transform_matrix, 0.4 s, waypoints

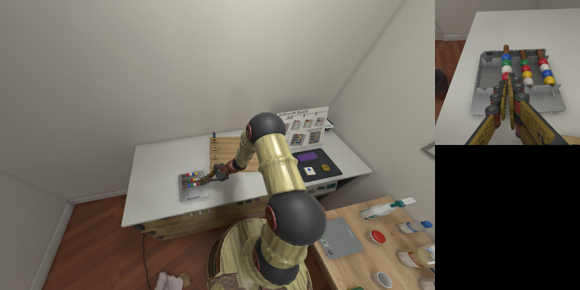R 463 193 885, 1 82 -58, 100 1 2, 2. Base. Head -11 51. Camera 53 177 1746, 62 -12 -77, -19 -98 0
matrix: -0.017 1.000 0.006 0.463 0.576 0.005 0.818 0.193 0.818 0.017 -0.576 0.885; gripper: 0.002
base: 0.000 0.000 0.000
head: -0.191 0.882

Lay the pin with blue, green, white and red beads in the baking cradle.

matrix: -0.011 1.000 0.001 0.462 0.562 0.005 0.827 0.195 0.827 0.009 -0.562 0.873; gripper: 0.000
